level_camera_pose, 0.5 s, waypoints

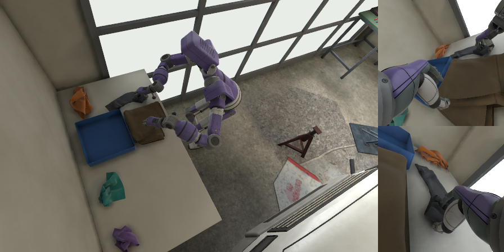R -172 1451 999, -13 99 3, -97 -13 19, 43, tips 15 19 124, 21 76 125, 4 77 125, -13 75 122. L -65 1305 679, -16 99 5, 93 17 -31, 51, tips 15 -14 124, 21 -80 126, 4 -80 126, -12 -81 122. Base. Camera 1469, 13 87 47, 99 -15 0
R457863500487599503403487519043t500500500i500500500m500500500r500500500 L484826420484599505593517469051t500500500i500500500m500500500r500500500 B500500500

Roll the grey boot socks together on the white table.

R456863500487599502403487519009t501523496i500485498m500491499r500493500 L484826420483598505593517469051i500501500m500501500r500501500
